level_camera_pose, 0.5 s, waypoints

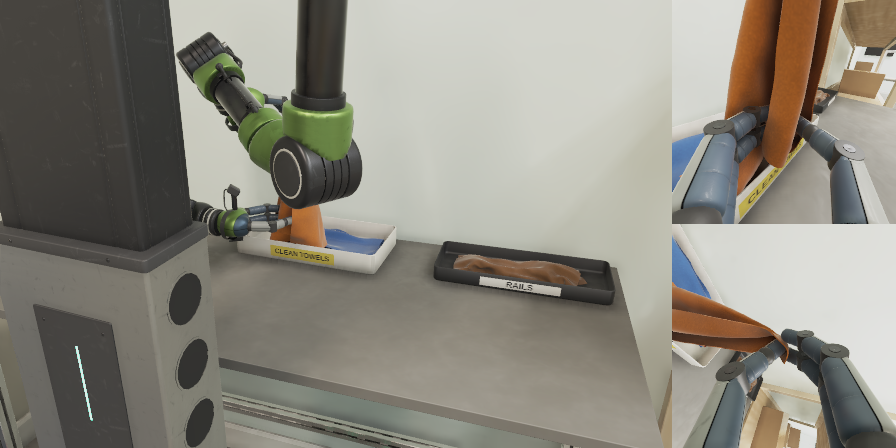R -100 227 1152, 62 30 72, 15 -95 26, 0, tips 0 -6 146, 12 6 148, -12 4 147. L -111 448 1170, 97 0 24, 24 0 -97, 13, tips 0 16 146, 12 -14 146, -12 -15 147. Base. Camera 566, 0 37 93, 100 0 0
R475557538562530572515405526000t500500500i500500500m500500500 L472612543597500524524500403013t500500500i500500500m500500500 B500500500

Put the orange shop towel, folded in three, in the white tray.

Rt500518491i500485492m500487493 L464611541597500524524500403014
